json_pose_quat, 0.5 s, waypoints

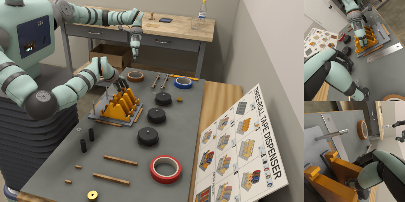R 459 71 67, 46 -2 -89, -1 100 -3, 11, tips 12 25 105, 21 49 105, 5 49 105. L 438 258 165, 0 -1 -100, -40 92 -1, 40, tips 13 -2 100, 13 -73 98, 5 -36 62. Base. Camera 775 -787 621, -18 82 -54, 97 25 5
{"right": {"position": [0.459, 0.071, 0.067], "rotation": [0.235, -0.007, 0.972, -0.011], "gripper": 0.011, "thumb": [0.012, 0.025, 0.105], "index": [0.021, 0.049, 0.105], "middle": [0.005, 0.049, 0.105]}, "left": {"position": [0.438, 0.258, 0.165], "rotation": [0.001, 0.202, -0.979, 0.006], "gripper": 0.040, "thumb": [0.013, -0.002, 0.100], "index": [0.013, -0.073, 0.098], "middle": [0.005, -0.036, 0.062]}, "base": [0.000, 0.000, 0.000]}

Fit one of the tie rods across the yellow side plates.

{"right": {"position": [0.459, 0.071, 0.065], "rotation": [0.234, -0.007, 0.972, -0.013], "gripper": 0.021, "thumb": [0.012, 0.021, 0.105], "index": [0.021, 0.056, 0.105], "middle": [0.005, 0.056, 0.105]}, "left": {"position": [0.471, 0.278, 0.132], "rotation": [-0.010, 0.372, -0.928, 0.022], "gripper": 0.017, "thumb": [0.014, -0.019, 0.091], "index": [0.013, -0.059, 0.092]}}
